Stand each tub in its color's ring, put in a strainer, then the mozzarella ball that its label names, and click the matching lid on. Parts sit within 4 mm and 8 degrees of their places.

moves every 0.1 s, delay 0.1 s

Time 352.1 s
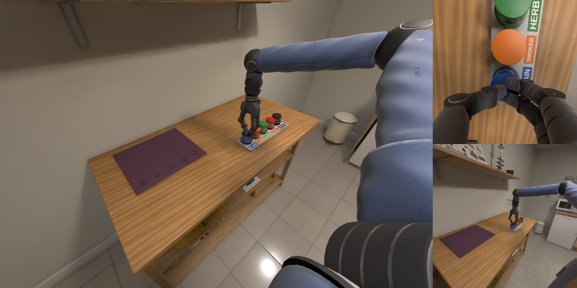C540 R540632437500600499567500426000t500494672i515509675m485508675e621520369 E476540

R499483496i500507503
hold
R500498499
hold
hold
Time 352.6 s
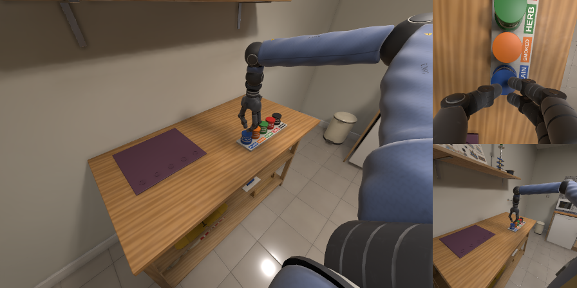C540 R540627437500600500567500426008t500484676i515515678m485515678e621518369 E476540

hold
R503492493t500491500i500509500m500509500
R508484488t500482500i500518500m500518500
R514475483t500476500i500524500m500524500
R517470479t500474500i500527500m500527500e520493483
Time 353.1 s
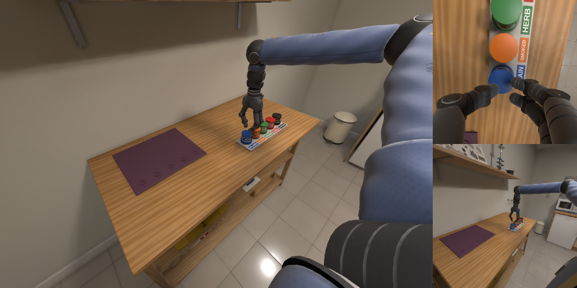C540 R542624434500600500567500426025t500475676i515523678m485523678e624518366 E476540

R518469478t500474500i500527500m500527500e519484480
R517471479t500479500i500522500m500522500e516483481
R513477484e510485486
R508484489e504485490
R503492495e500489495
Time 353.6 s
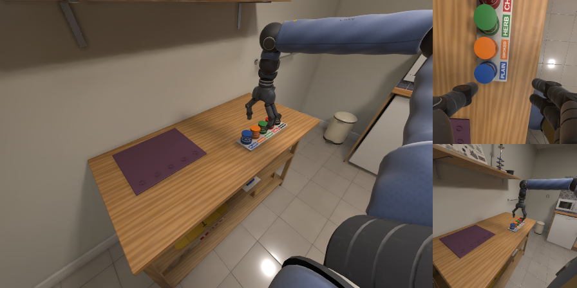C540 R550610425500600500567501426096t500440677i515559678m485559678e633511357 E476540

hold
R500499498
hold
hold
hold
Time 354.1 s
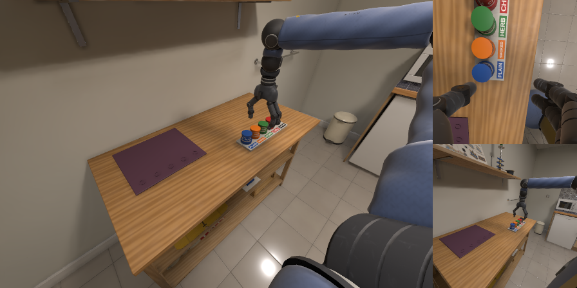C540 R552608423500600500567500426099t500438677i515560678m485560678e634508355 E476540

hold
hold
hold
hold
hold
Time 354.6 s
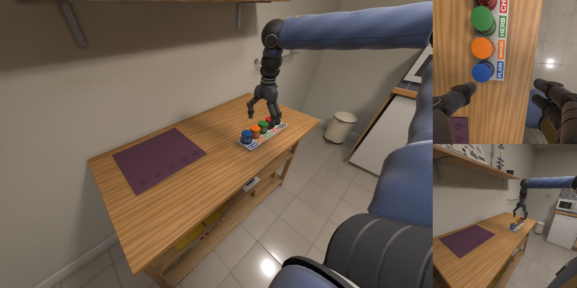C540 R551608423500600500567500426099t500438677i515560678m485560678e634508355 E476540

hold
hold
hold
hold
hold
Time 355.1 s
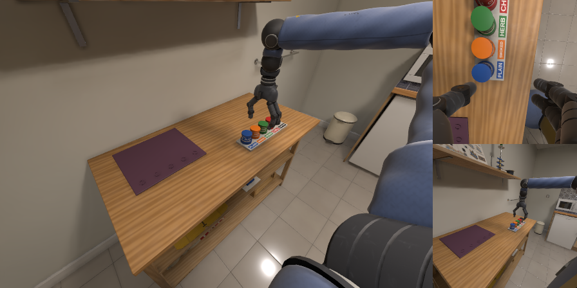C540 R551608423500600500567500426099t500438677i515560678m485560678e633508355 E476540

done
